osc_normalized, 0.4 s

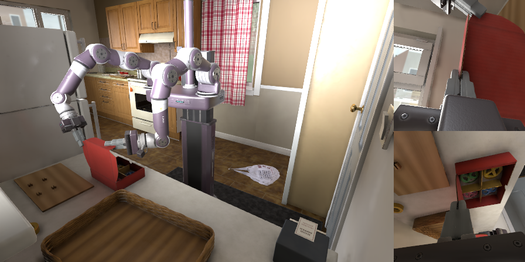R 587 -189 170, 3 51 -86, -100 9 1, 1. L 574 -19 198, 71 -70 -3, -3 1 -100, 6. Base. Camera 1065 709 566, -80 -48 -36, -52 86 1

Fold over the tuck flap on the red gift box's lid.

[0.002, 0.001, 0.000, 0.000, 0.000, 0.000, 0.94, -0.002, -0.003, -0.038, -0.027, -0.326, -0.002, 0.89, 0.000, 0.000, 0.000]
